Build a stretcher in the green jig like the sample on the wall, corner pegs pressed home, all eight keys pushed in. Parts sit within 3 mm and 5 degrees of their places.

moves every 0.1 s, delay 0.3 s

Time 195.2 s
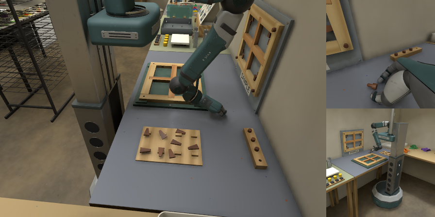C538 R565638424555570545563501423014t515526624i516568625m507543574e555524416

Ri499500500
hold
Rt498499500
Rt499505500i500494500
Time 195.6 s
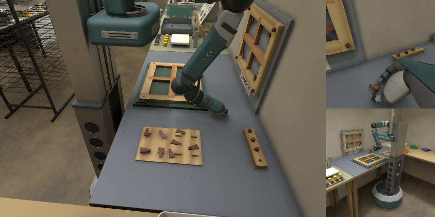C538 R566638425554571546564500424014t516526624i515568625m507543574e555523417

R500501500500500501500t499502500i500497500
Rt500506499i501494499m500501499
Rt500507498i501493498m500500497
hold
Rm500500497
Rt500501500i500499500m500500497
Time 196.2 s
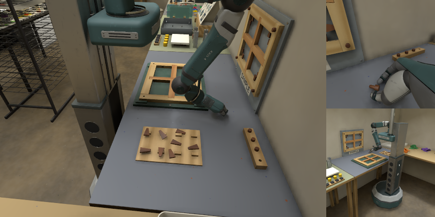C538 R566638425554571546565500424009t516529624i516563625m507543573e555523417

Rt499499500i499501500m500500497
hold
Rt499500500i500499500m500501499
R500496500
R500491500
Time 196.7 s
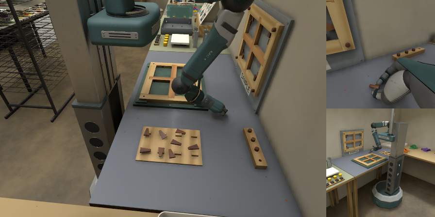C538 R566638425553571546565500424004t516533623i516560624m507543569e555523417

R500488500
R500488500t500501500
R500488500
R500489500
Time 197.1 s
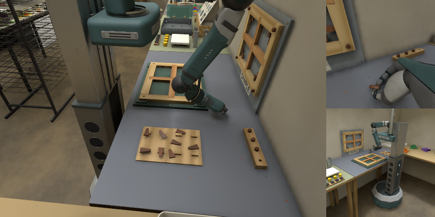C538 R566636425553571546565501424005t515532623i516560625m507544567e556520417

R500493500
hold
Rt500501500
hold
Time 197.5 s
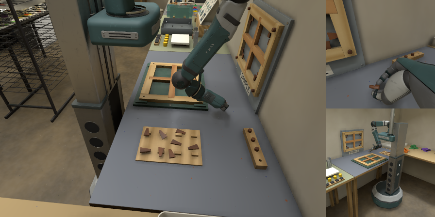C538 R566631425553571546565500424005t515532623i516560625m507544568e556516417

R500498500
R500484502499499500500
R499471506498496500500
R498471515494491500500
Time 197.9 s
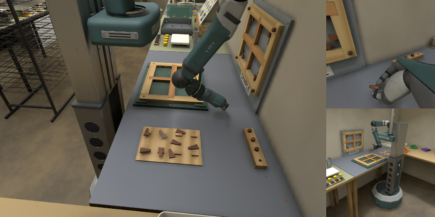C538 R566631425553571546565500424005t515532623i516560625m507544568e556516417

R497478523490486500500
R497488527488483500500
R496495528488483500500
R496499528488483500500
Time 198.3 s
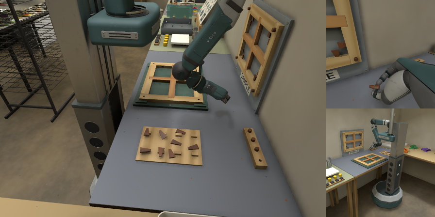C538 R566621429549574545571496430005t515532623i516560625m507544568e556504422

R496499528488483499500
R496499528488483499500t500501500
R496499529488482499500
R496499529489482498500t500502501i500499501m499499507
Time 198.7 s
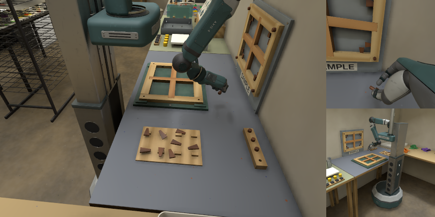C538 R564619440538583542586485452004t515533623i516559624m507544568e556501432

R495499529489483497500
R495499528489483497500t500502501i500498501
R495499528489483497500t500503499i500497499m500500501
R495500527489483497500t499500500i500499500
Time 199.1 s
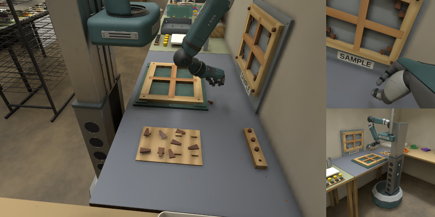C538 R562619451529589535595477479002t516534624i516559625m506543571e554498444

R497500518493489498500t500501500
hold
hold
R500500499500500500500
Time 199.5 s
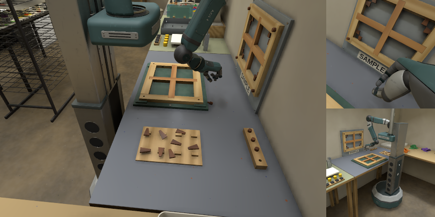C538 R561619461525593528596473504000t516536624i516557625m506543574e551496452

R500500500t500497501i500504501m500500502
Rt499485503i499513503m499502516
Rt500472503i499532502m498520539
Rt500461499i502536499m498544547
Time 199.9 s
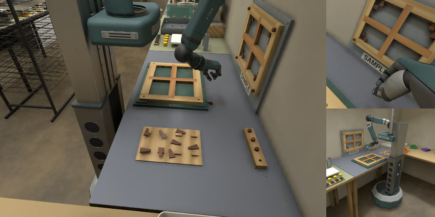C538 R561619463525593526596472508000t515536624i516558626m506543574e551496453

Rt501470498i504530497m499553535
Rt500478496i505517497m500540514
Rt500487497i504511497
Rm500513499
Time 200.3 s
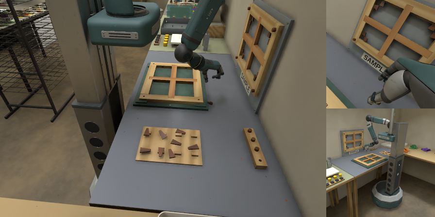C538 R561619463525593527596472508046t515511627i515586628m504559612e551496453

Ri501503499
hold
R502500495504505503500
R505500489508512508500
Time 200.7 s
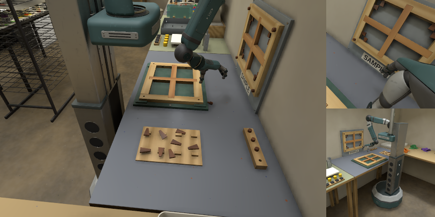C538 R561619463525593527596472508096t515488623i521603625m504602626e551496453

R507500484512518512500
R508500480515522513500
R508500478516524514500
R508501478516525514500
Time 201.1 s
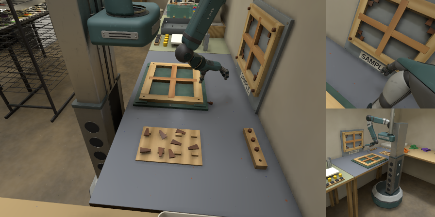C538 R562619460521592532598479495096t515487623i521604625m504606625e551493449

R508501478516526513500
R508501478516526512500
R508500478515526512500
R507501478515526512500
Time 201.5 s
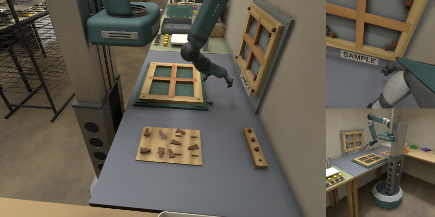C538 R565619452518586547591504458096t515487623i521604625m504606625e552489440

R507501477514527511500
R507501477514527511500
R506501478513527511500
R506500479513528511500
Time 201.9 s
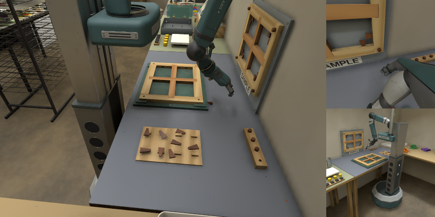C538 R567619445523579557570527434096t515487623i521604625m504606625e552486434

R506500479513529510500
R507500479512529510500
R507501478511529510500
R506500479510529510500
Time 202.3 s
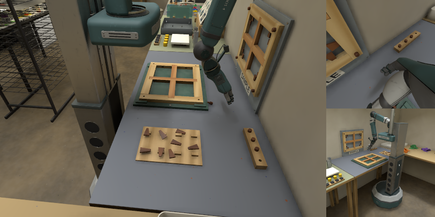C538 R570619435538570560528554420096t515487623i521604625m504606625e551481426

R507500479510529509500
R506500480509530509500
R507500480508530510500
R507499481508530510500
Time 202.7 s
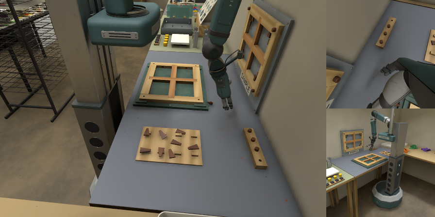C538 R574619427554567552485568428096t515487623i521604625m504606625e549477421

R508499481507530510500
R508499481506531510500
R508499481505531510500
R509499482504530509500
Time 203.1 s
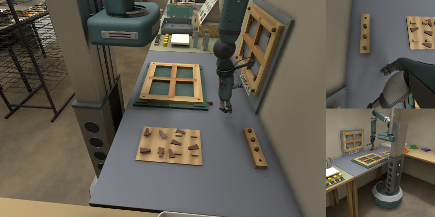C538 R577619418564569534448571452096t515487623i521604625m504606625e548475418

R508499485503525508500
R506499489502519506500
R503499493501512504500
hold
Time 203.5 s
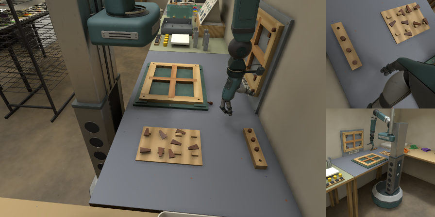C538 R580619409563577510425564486096t515487623i521604625m504606625e547475415

hold
hold
hold
R500494500e500494500
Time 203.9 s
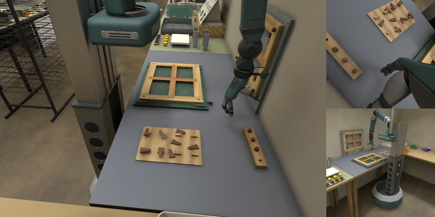C538 R581619406560580502420560498096t515487623i521604625m504606625e547475414

R500485500e500485500
R500478500e500478500
R500475500e499475500
R500475500e498475500
R500478500e499478500
